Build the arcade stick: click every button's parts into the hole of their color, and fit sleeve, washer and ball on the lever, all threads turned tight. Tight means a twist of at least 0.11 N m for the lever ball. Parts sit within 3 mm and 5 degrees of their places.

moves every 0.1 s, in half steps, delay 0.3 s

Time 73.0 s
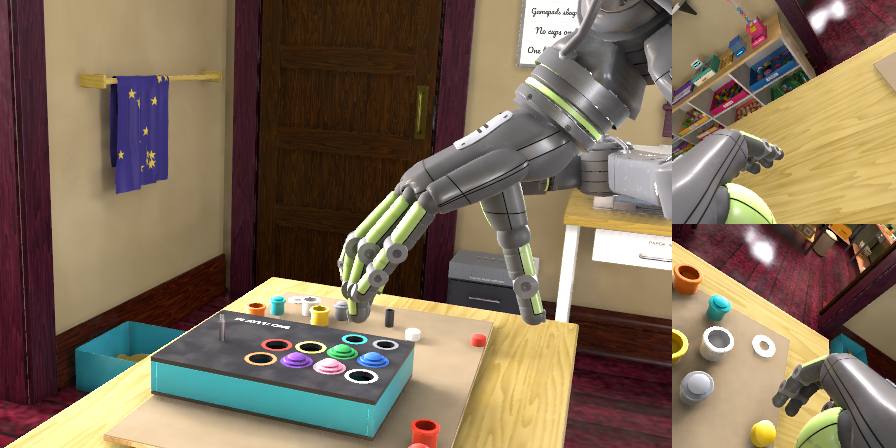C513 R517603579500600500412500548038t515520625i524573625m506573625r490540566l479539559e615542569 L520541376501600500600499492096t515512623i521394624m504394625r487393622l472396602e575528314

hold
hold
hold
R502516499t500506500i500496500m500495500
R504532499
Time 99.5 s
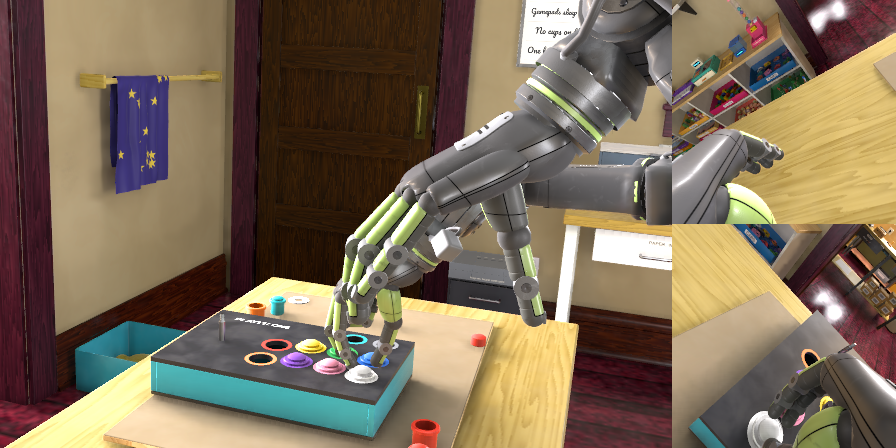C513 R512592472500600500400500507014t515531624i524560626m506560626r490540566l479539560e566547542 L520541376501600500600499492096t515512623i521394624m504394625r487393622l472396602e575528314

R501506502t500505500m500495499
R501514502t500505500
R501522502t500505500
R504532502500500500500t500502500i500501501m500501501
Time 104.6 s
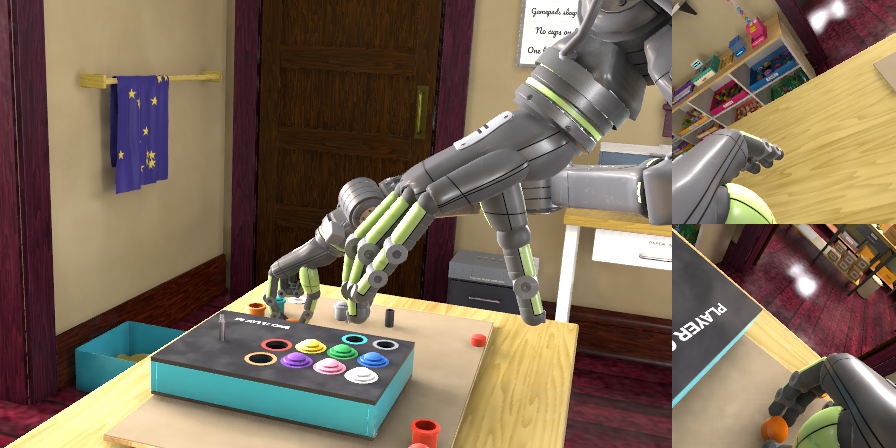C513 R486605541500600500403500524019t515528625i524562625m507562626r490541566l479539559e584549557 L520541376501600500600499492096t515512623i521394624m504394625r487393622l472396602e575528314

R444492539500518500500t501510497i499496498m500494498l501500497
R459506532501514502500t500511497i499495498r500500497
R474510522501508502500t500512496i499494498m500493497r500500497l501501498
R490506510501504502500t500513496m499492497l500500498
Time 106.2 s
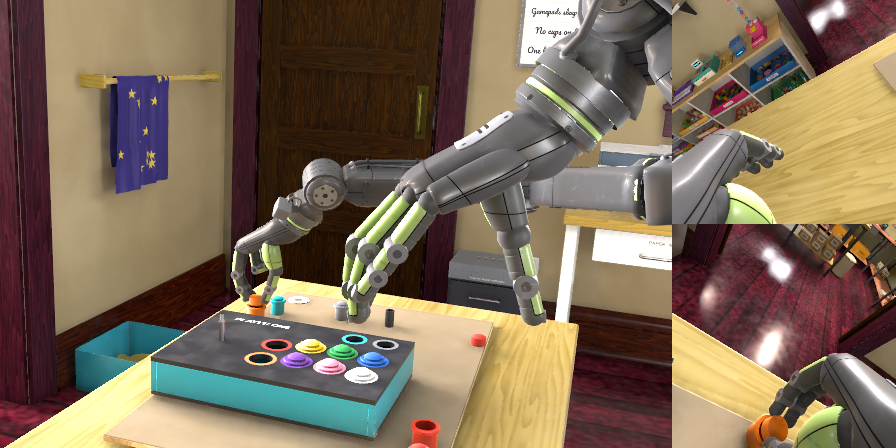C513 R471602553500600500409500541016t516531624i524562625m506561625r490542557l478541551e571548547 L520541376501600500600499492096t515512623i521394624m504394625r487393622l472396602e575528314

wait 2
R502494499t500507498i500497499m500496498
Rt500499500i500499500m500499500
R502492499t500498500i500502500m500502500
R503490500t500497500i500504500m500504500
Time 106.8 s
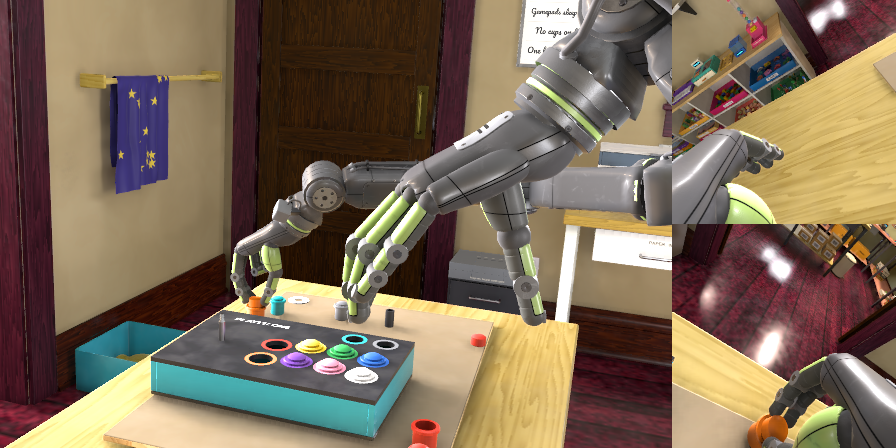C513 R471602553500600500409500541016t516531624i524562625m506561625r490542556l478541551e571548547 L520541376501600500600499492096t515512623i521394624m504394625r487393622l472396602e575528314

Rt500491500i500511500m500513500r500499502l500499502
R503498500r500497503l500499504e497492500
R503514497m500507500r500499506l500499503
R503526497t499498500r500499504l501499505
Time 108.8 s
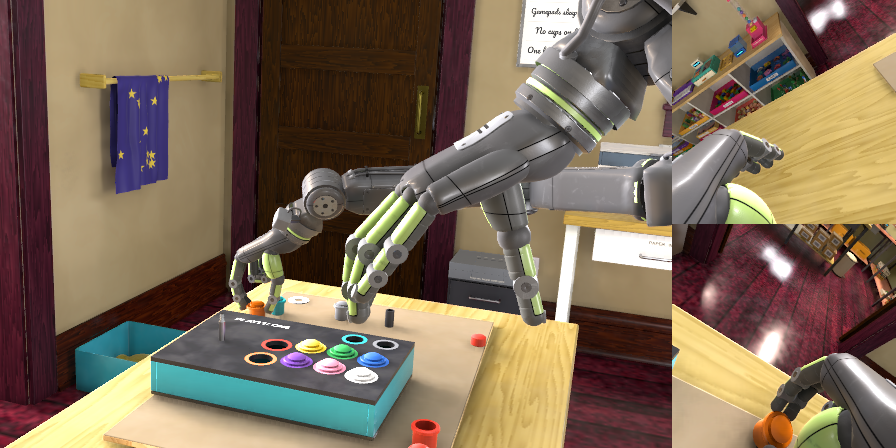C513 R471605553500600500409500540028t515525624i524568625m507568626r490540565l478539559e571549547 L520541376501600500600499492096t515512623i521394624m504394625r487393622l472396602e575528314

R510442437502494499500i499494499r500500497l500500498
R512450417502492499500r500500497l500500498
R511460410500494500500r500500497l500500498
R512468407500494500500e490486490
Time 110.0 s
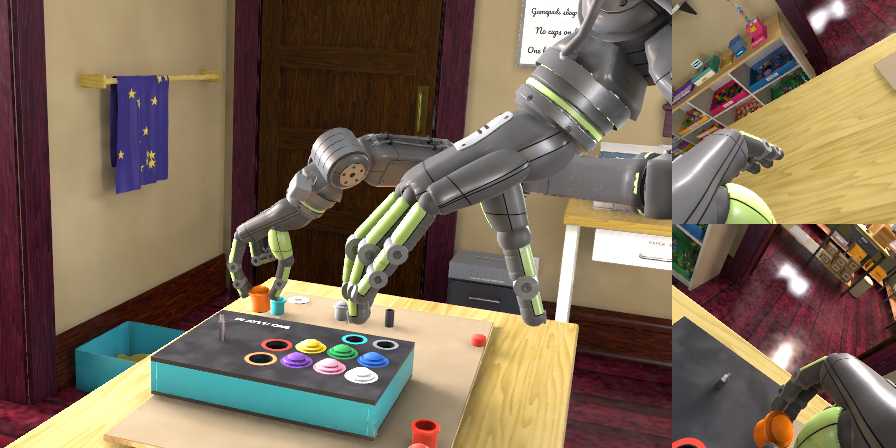C513 R476585508500600500405500530027t515526624i523567625m506568625r490541557l478541551e566541543 L520541376501600500600499492096t515512623i521394624m504394625r487393622l472396602e575528314

R511514426499494498500
R508514447
R506512466500498500500
R503504485
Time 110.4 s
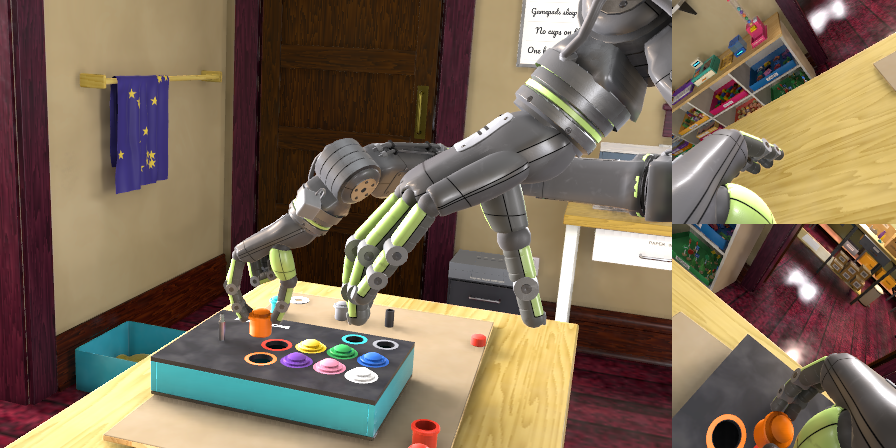C513 R478586488500600500403500526027t515526624i523567625m506568625r490543556l478542551e560541536 L520541376501600500600499492096t515512623i521394624m504394625r487393622l472396602e575528314

hold
hold
hold
hold
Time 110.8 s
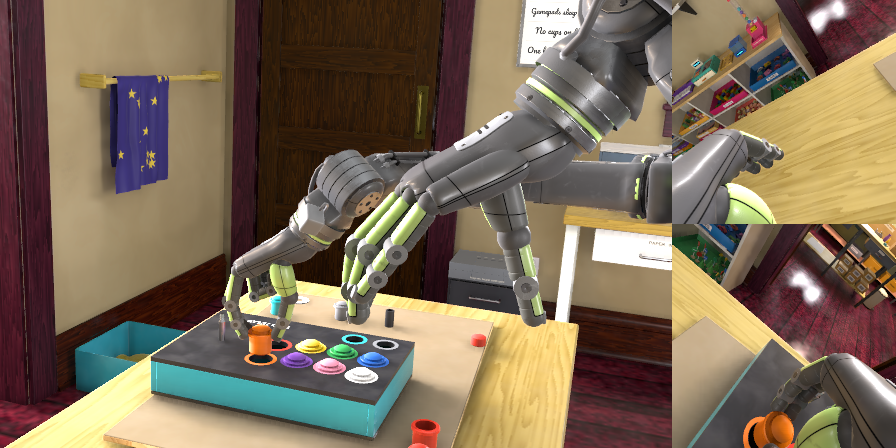C513 R479589481500600500403500524027t515526624i523567625m506568625r490543556l478542551e558543532 L520541376501600500600499492096t515512623i521394624m504394625r487393622l472396602e575528314

hold
R503498503
hold
R503498503
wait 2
R503504500
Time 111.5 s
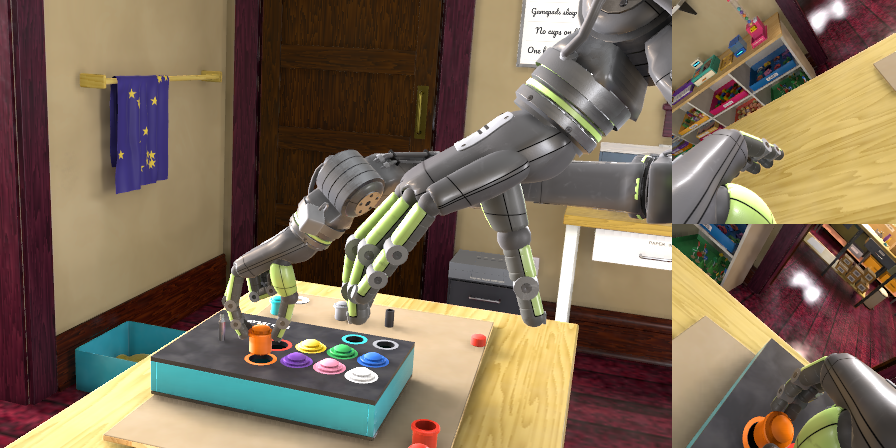C513 R479589482500600500403500524027t515526624i523567625m506568625r490543556l478542551e558543532 L520541376501600500600499492096t515512623i521394624m504394625r487393622l472396602e575528314

R503512500t499515496
R503520500
R501522502
R503520503
R501512502
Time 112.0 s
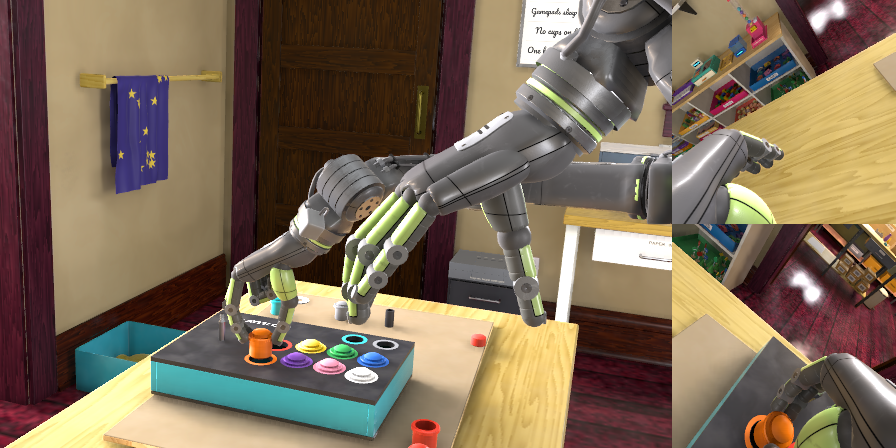C513 R479591482500600500403500524027t514526624i523567625m506568625r490543556l478542551e558544532 L520541376501600500600499492096t515512623i521394624m504394625r487393622l472396602e575528314

R501506502
hold
Rt502514497
hold
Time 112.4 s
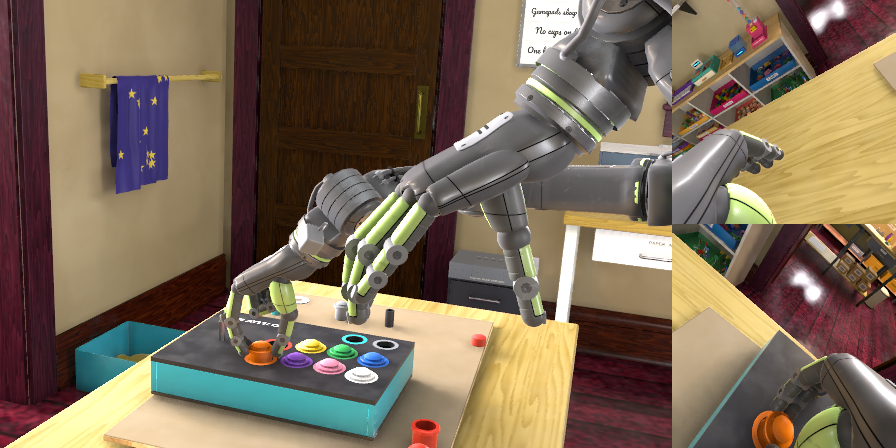C513 R479595482500600500403500524027t513526624i523567625m506568626r490543556l478542551e558546532 L520541376501600500600499492096t515512623i521394624m504394625r487393622l472396602e575528314

Rt501511498i500495499m500493498
Rt500504499i500498499m500498499
R503494500t499499500i500501500m500501500
R503484500t499497500i500504500m500503500
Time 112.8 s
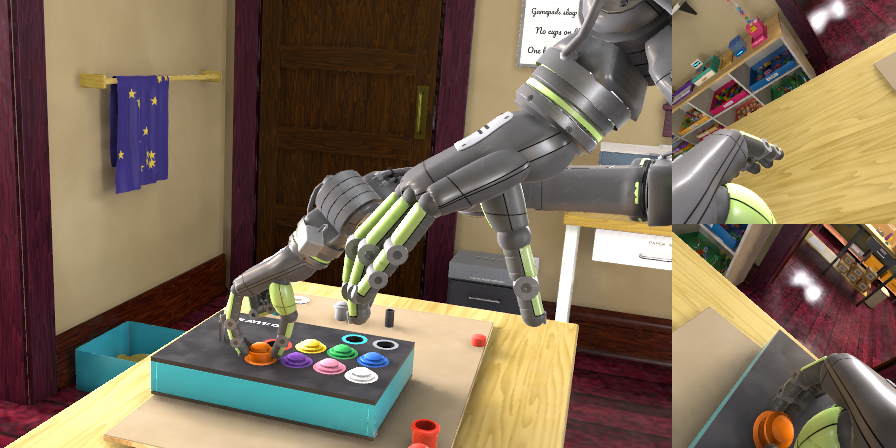C513 R479595482500600500403500524027t514525624i523567625m506568626r490543556l478542551e558546532 L520541376501600500600499492096t515512623i521394624m504394625r487393622l472396602e575528314

R503478500t500498500m500503500
R501484502i500502500
R503492503r500499502l500499501
Rt501500500r500498506l500499503
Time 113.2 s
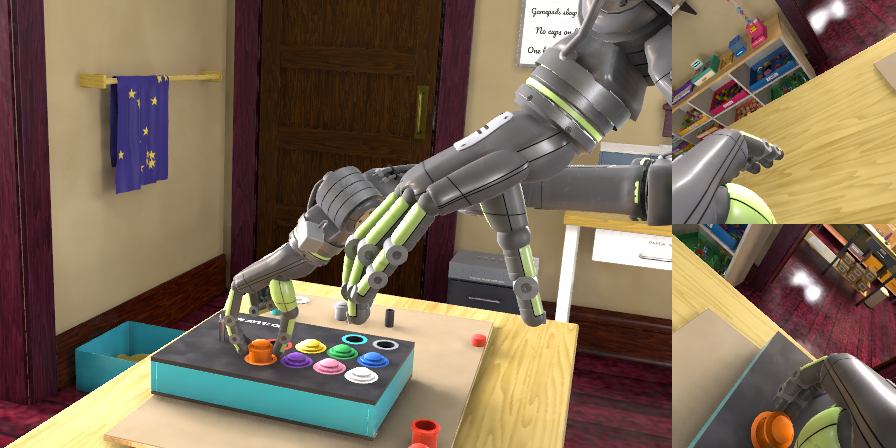C513 R479593482500600500403500524032t513523625i524569625m506570626r490543556l478542551e558546532 L520541376501600500600499492096t515512623i521394624m504394625r487393622l472396602e575528314

Rm500499500r500499505l500499503
Rt501506500i500496500m500494500r500499508l501498507
R504500502
Rt501506500i500496501m500494500
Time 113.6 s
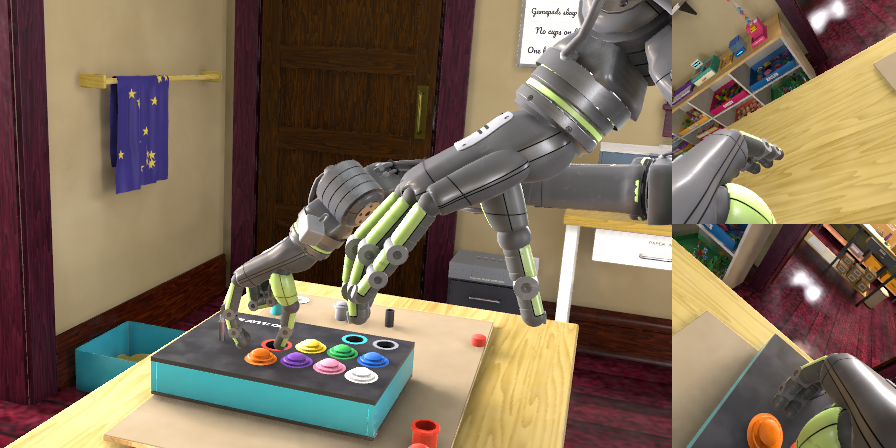C513 R479592482500600500403500524033t514522625i524570625m506572626r490541560l478541553e558545532 L520541376501600500600499492096t515512623i521394624m504394625r487393622l472396602e575528314

R504500502t500505500i500496501m500494500
Rt500505500i500495500m500494500
Rt500504500i500492500m500494500
Rt500505500i500493500m500494500
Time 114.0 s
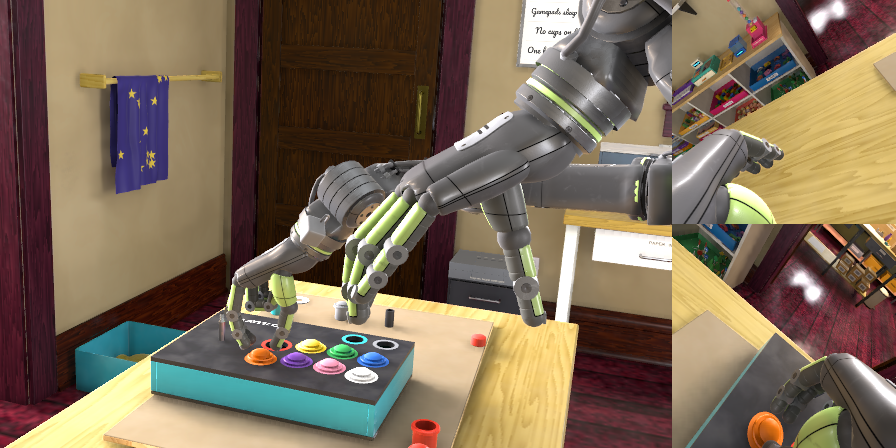C513 R480592482500600500403500524021t515529625i524566626m506565626r490541566l479539559e558545532 L520541376501600500600499492096t515512623i521394624m504394625r487393622l472396602e575528314

Rt500505500i500493500m500494500
R501500502t500505500i500492499m500494499
R501506502t500505500m500495499
R501512502t500505500
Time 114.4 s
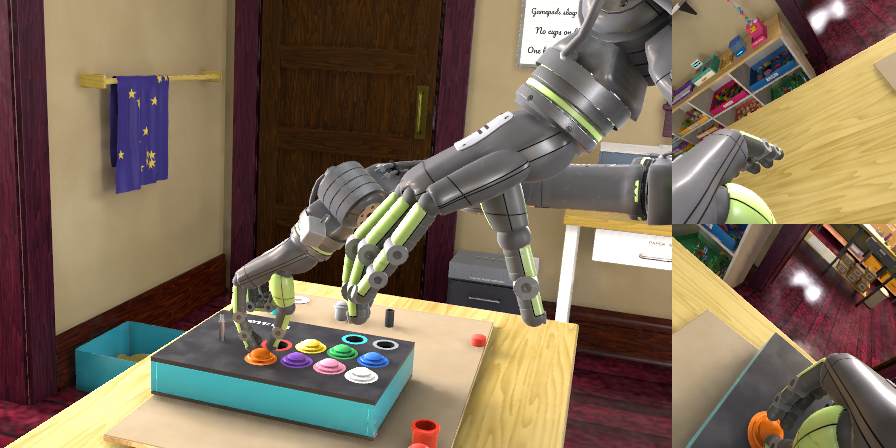C513 R480592482500600500403500524007t515535625i524558626m506557626r490541566l479539559e558545532 L520541376501600500600499492096t515512623i521394624m504394625r487393622l472396602e575528314

R504520502t500502499m500499500
R504532502t500507498i499497499m500497499r500500499l500500499
R505540503t501508497i499496499m500497499r500500497l500501498e502514499
R505548503502500496500e500512497
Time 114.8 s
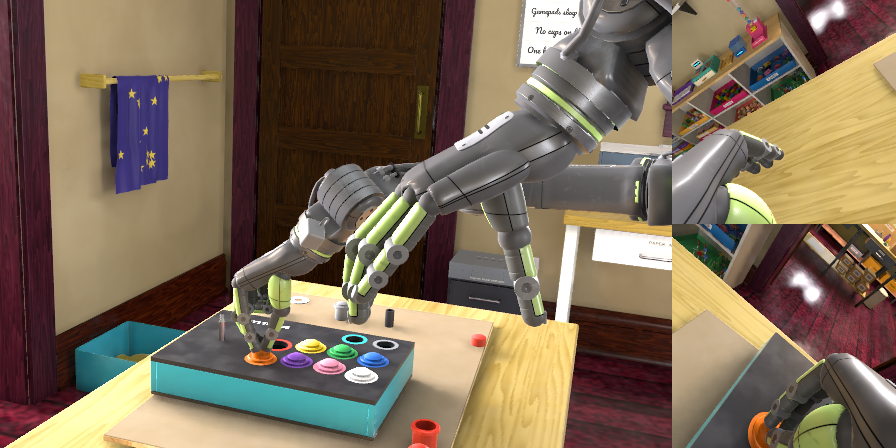C513 R479593482499600500403499524000t515539625i524550625m506551625r490541566l479539559e558545532 L521541376501600500600499492096t515512623i521394624m504394625r487393622l472396602e575528314

Rr500500497l501501498
R505548503r500500497l500500498
hold
hold
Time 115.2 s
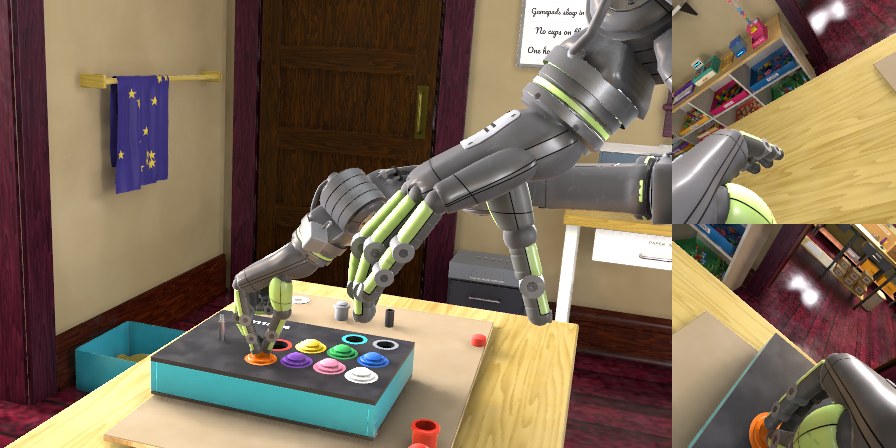C513 R479594482497600500403497524000t515539625i523549625m506549624r490541564l479540557e558546532 L521541376501600500600499492096t515512623i521394624m504394625r487393622l472396602e575528314

R505510503t501507498i500500499m500501500
R508478509t501496500i502511502m500511502r500500502l501500501
R519466542500504497500t500483500i501517501m501520501r500499503l501499502
R531464578500506500500t500479500i500518500m500522500r500499503l501499503
R542476598500508500500i499515499r500500502l500500502e554490569
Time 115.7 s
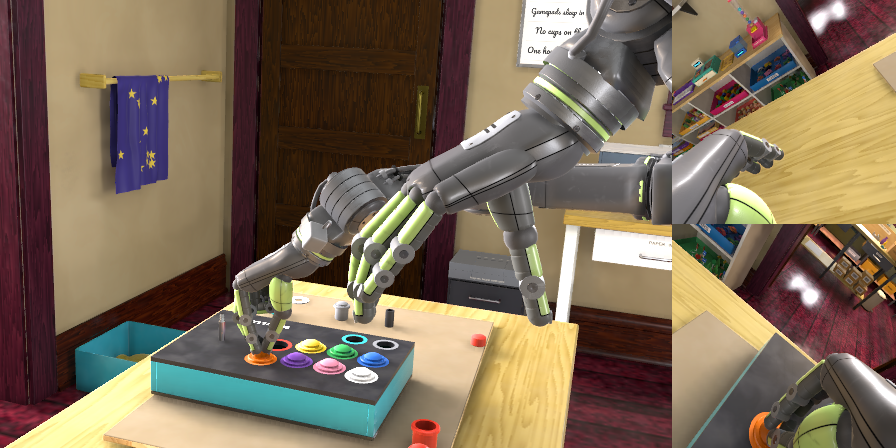C513 R479593482499600500403499524000t515541624i524551625m507550625r490541561l478540556e558545532 L521541376501600500600499492096t515512623i521394624m504394625r487393622l472396602e575528314

R542486601498510501500r500500502e555492563
R537496599500510500500l500500501e560494560
R535502598500508500500r500500501l500500501e560500554
R533502597500508500500e562498550
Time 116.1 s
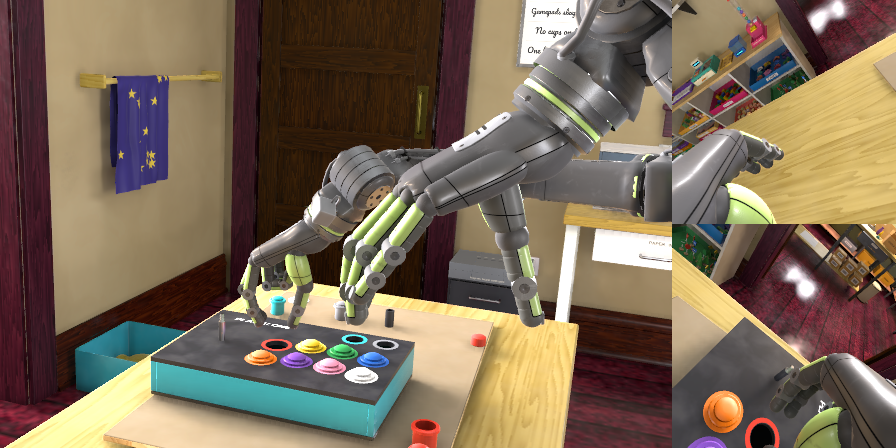C513 R484588496500600500404500528034t515522624i524570626m507573625r490540565l479539558e565543542 L520541376501600500600499492096t515512623i521394624m504394625r487393622l472396602e575528314

R536506597500510500500e558500543
R536506597500510500500e562496540
R536512597500510500500
R536516597500510500500
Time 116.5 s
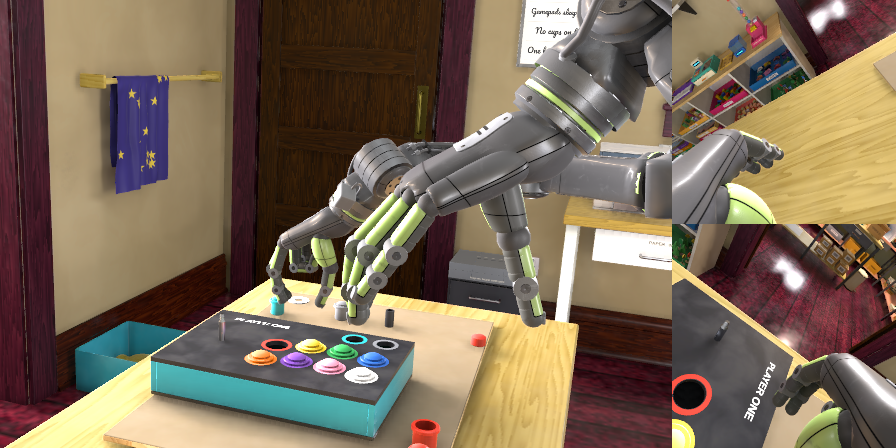C513 R492588517500600500406500535040t515519624i524574626m507574625r490540566l479539559e579542554 L520542376501600500600499492096t515512623i521394624m504394625r487393622l472396602e575528314

R535522596500510500500
R535528593500508500500
R533532587500508500500
R527532574500508500500
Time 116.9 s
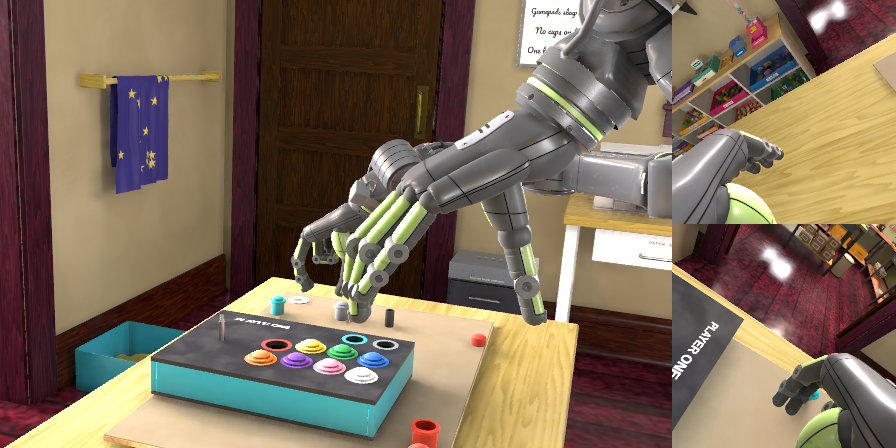C513 R499591538500600500409500542040t515519624i524574626m507574625r490540566l479539560e592542562 L521541376501600500600499492096t515512623i521394624m504394625r487393622l472396602e575528314

R519530554500506500500
R511518529
hold
hold
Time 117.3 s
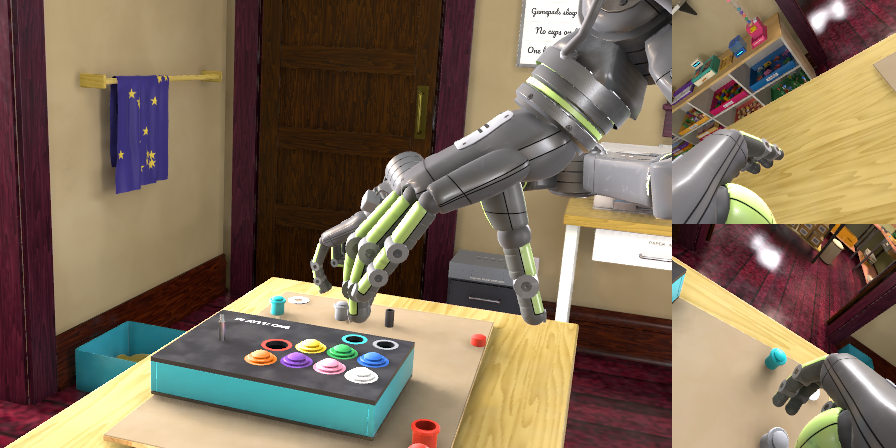C513 R506598557500600500412500547040t515519624i524574626m507575625r490540566l479539560e602543566 L521541376501600500600499492096t515512623i521394624m504394625r487393622l472396602e575528314

hold
hold
hold
R501498494
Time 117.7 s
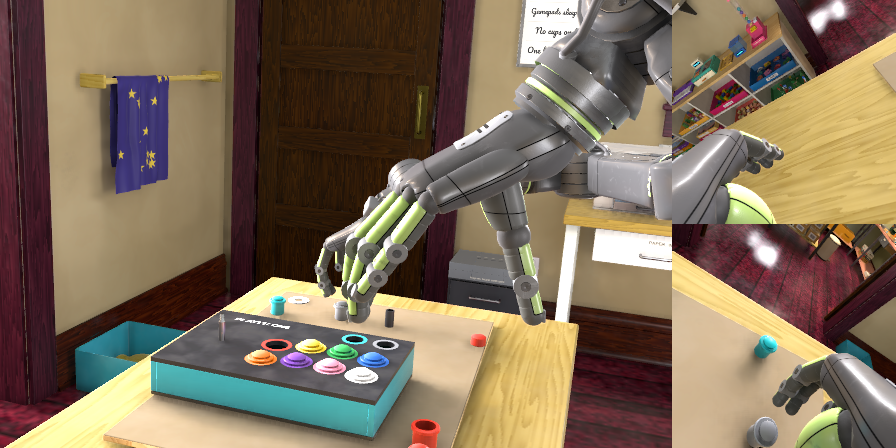C513 R507600561500600500412500548040t515519624i524574626m507575625r490540566l479539560e604543567 L520541376501600500600499492096t515512623i521394624m504394625r487393622l472396602e575528314

hold
hold
hold
R503510500500502500500t500504500i500494500m500495500
R504522499
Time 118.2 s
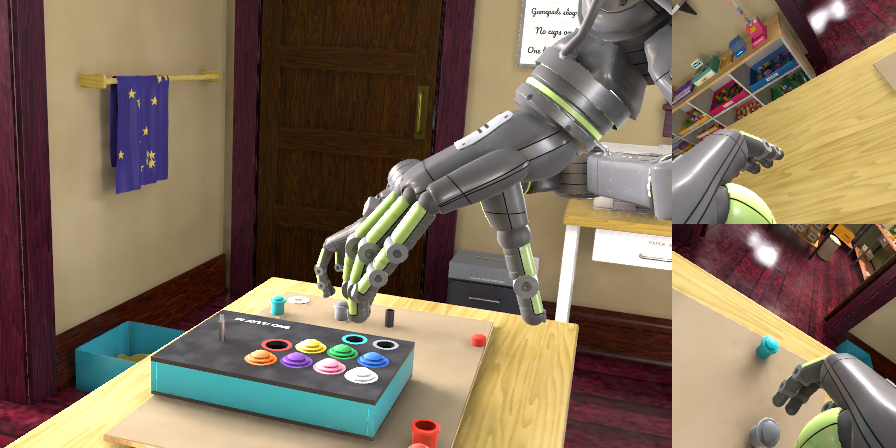C513 R507600560500600500412500548040t515519624i524574626m507575625r490540566l479539560e604544566 L520541376501600500600499492096t515512623i521394624m504394625r487393622l472396602e575528314

R503524497t500504500i500494500m500495500
R502516499t500503500i500494500m500495500
Rt500503500i500494500m500495500
Rt500503500i500494499m500495500
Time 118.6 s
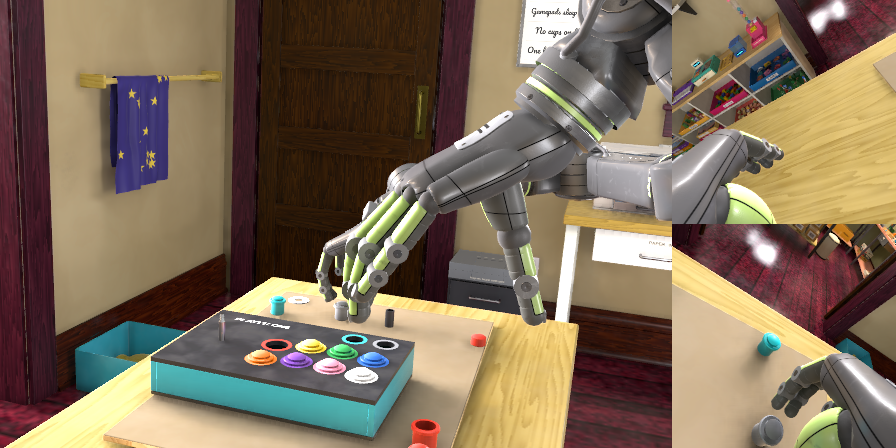C513 R507603560500600500413500549033t515522624i524570626m507571625r490540566l479539560e604544566 L521541376501600500600499492096t515512623i521394624m504394625r487393622l472396602e575528314

Rt500503500i500494499m500495500
R502494499t500499500i500499500m500495500
R502474499t500502500i499499500m500499500
R502452493t501509498i499497499m500498498r500501498l500500499
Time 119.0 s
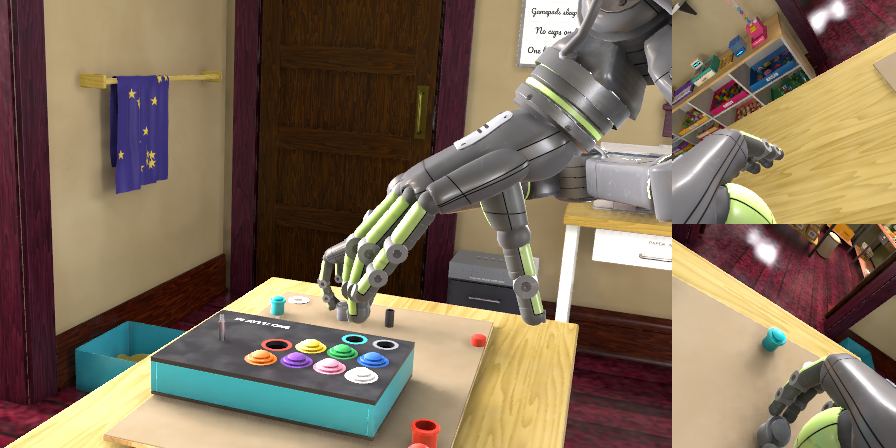C513 R507605560500600500413500549024t515525624i524563626m507565625r490540566l479539560e604545566 L520541376501600500600499492096t515512623i521394624m504394625r487393622l472396602e575528314

R510442465500494500500t501515497i499495498m499497498r500500497l501500497
R518446431502490499500t500511498r500500497e505482503
R521456413502488499500i499494499m500495499r500500497l501501497
R522464407500488500500t501511497i499493498m500494498r500500497
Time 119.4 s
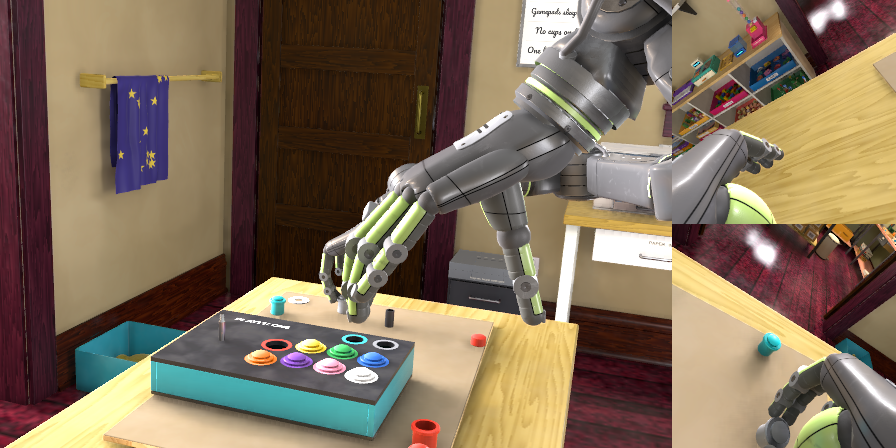C513 R507601560500600500413500549022t515525624i524562625m507563625r490540566l479539559e604544566 L520541376501600500600499492096t515512623i521394624m504394625r487393622l472396602e575528314

R523474406500488500500t501512497r500500497l500500498
R523478406500488500500t501514496i499492497m500493497r500500497l500500498
R522484404499488498500l500500498
R523488403499488498500i498493498r500501497l500501498
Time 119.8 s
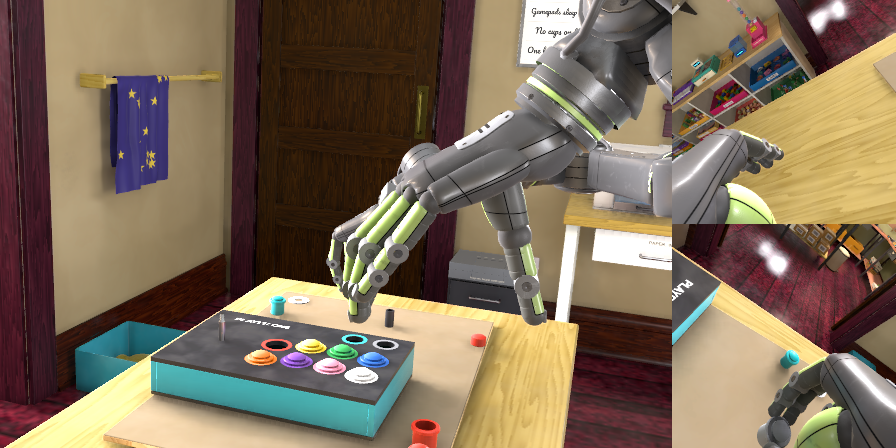C513 R511591543500600500409500542021t515526624i524561625m506563625r490540561l479540556e604541567 L521541376501600500600499492096t515512623i521394624m504394625r487393622l472396602e575528314

R523492403500488500500e458496483
R523496406502488499500
R521500413500490500500r499501499l500501499
R517504424500492500500
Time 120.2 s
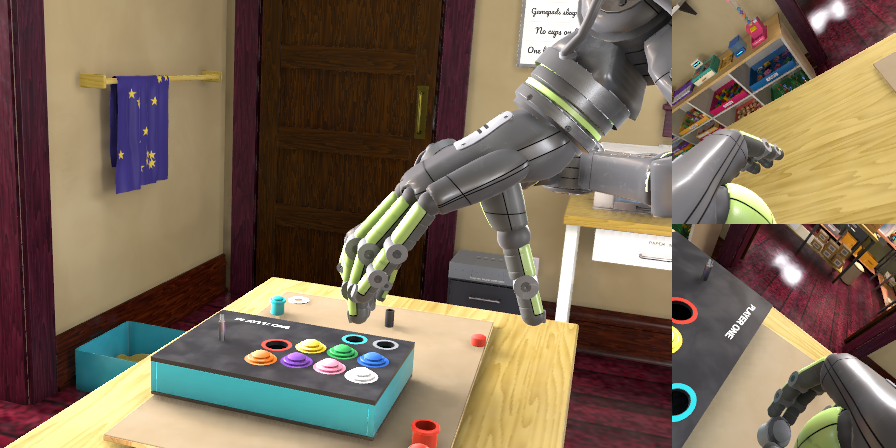C513 R516588523500600500406500534020t515526624i524561625m507563625r491540558l479540553e598542565 L520541376501600500600499492096t515512623i521394624m504394625r487393622l472396602e575528314

R514506444500494500500
R511506463499494498500r500502499
R506502482
hold
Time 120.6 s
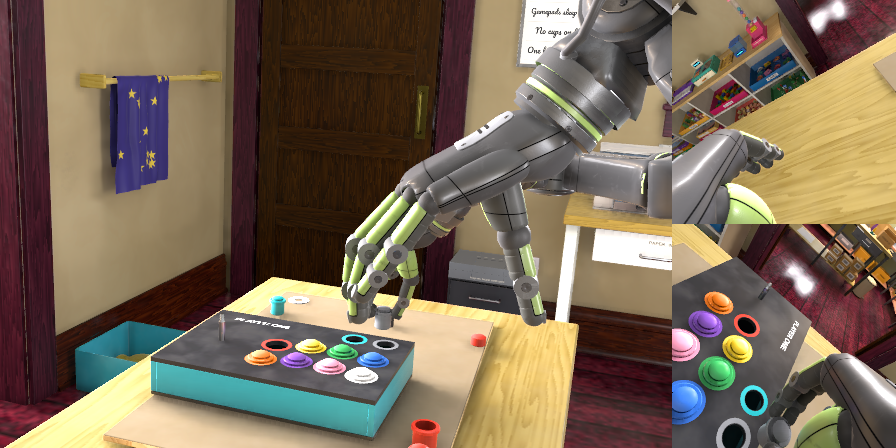C513 R520588504499600501404499527020t515527624i524561625m507563625r490542557l478541552e589542561 L520541376501600500600499492096t515512623i521394624m504394625r487393622l472396602e575528314

R503498500
hold
R501500502
R498506501
R496512501
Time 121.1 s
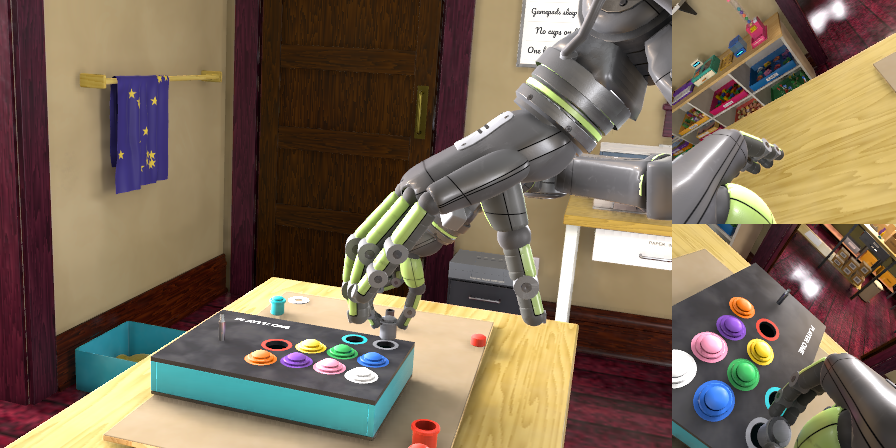C513 R521589499500600500403500524020t515527624i524561625m507563625r490543556l478541551e586543559 L520541376501600500600499492096t515512623i521394624m504394625r487393622l472396602e575528314

R497518500
R500522500
R503518500
R501512502
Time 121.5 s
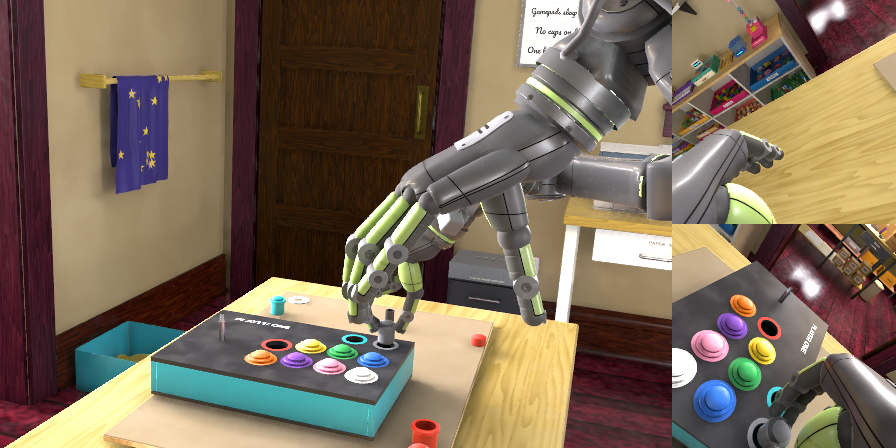C513 R520591499500600500403500524020t515527624i524561625m507563625r490543556l478541551e586544559 L520541376501600500600499492096t515512623i521394624m504394625r487393622l472396602e575528314

R501506502
hold
hold
hold
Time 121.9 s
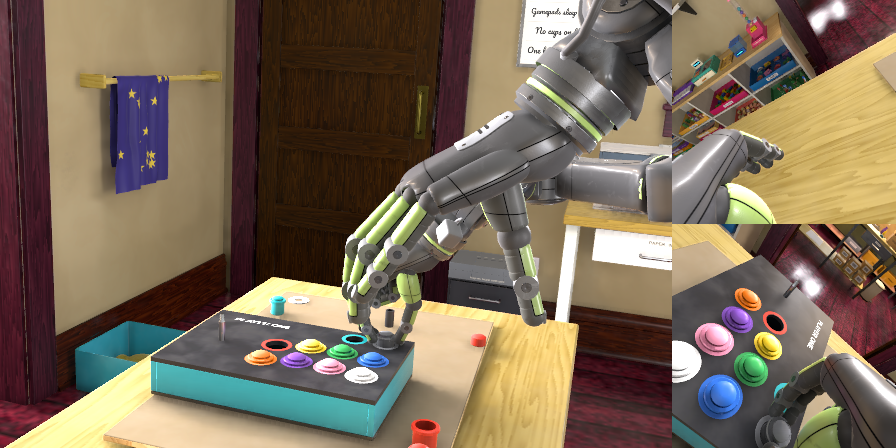C513 R520595499500600500403500524021t515526624i524561625m507563625r490543556l478541551e586545559 L520541376501600500600499492096t515512623i521394624m504394625r487393622l472396602e575528314

hold
hold
R501498504
hold
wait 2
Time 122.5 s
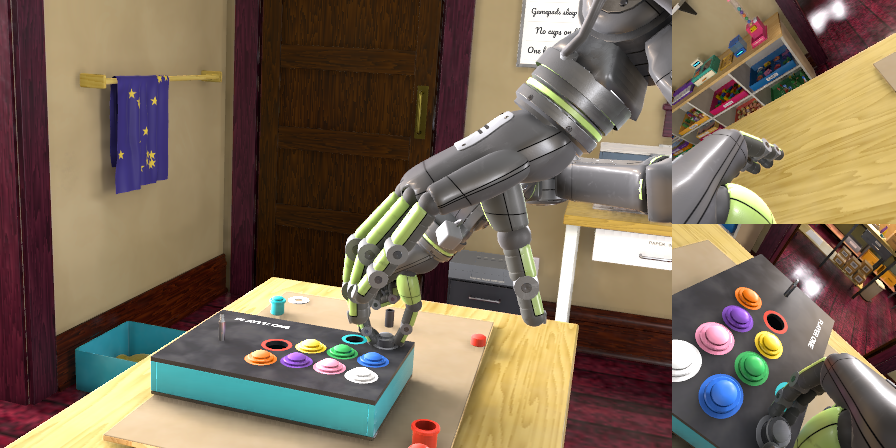C513 R520595499500600500403500524021t515526624i524561625m507563625r490543556l478541551e586546559 L520541376501600500600499492096t515512623i521394624m504394625r487393622l472396602e575528314

Rt500507499i500496499m500497499
R503496503t499500500i500500501m500500501
R503488503t500498500i500502500m500502500
R501480502t500498500i499503500m500503500
